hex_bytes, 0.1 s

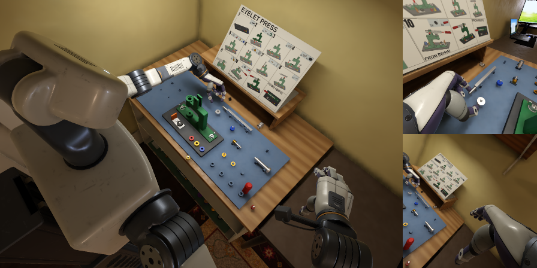R 316 562 171, 16 94 31, 44 -34 83, 96, tips 15 -12 123, 21 106 124, 4 106 125, -13 107 122, -28 104 102. L 122 879 737, 12 77 -63, -98 0 -19, 23, tips 15 -20 124, 15 -73 125, 6 -43 74, -10 -40 66, -21 -39 60. Base. Camera 961, 4 86 52, 100 -5 0

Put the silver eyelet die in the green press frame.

8008008008008008000008008008008008008008008008008008008008008008007FE80A817800800800C24800800800800800800800800800800800800800800800800800800
